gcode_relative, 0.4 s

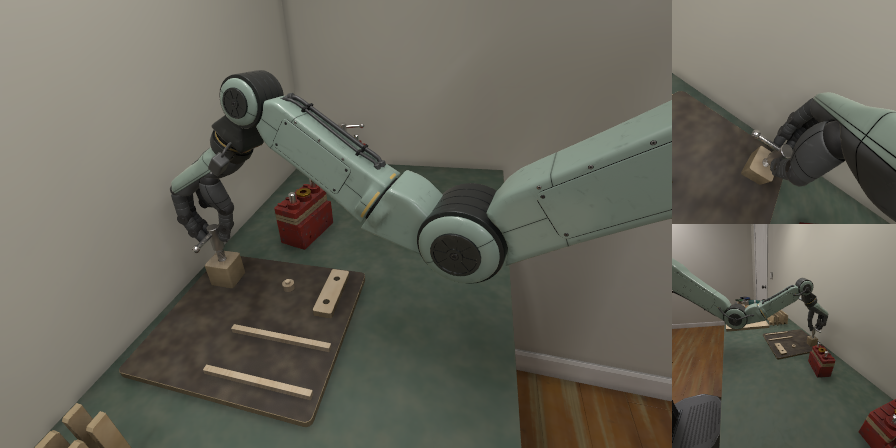R 818 -109 944, 0 0 -100, 100 2 0, 18, tips 20 36 148, 31 74 150, 8 74 150, -13 48 80. Base. Camera 398 342 1302, 31 -78 -54, -94 -32 -9

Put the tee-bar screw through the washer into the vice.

G91 G1 X0.0 Y0.0 Z0.0 A0.0 B0.0 C0.0 S1.1
M100 (thumb) 0.2 -1.2 0.1
M100 (index) 0.1 -6.3 0.2
M100 (middle) 0.0 1.4 -0.7
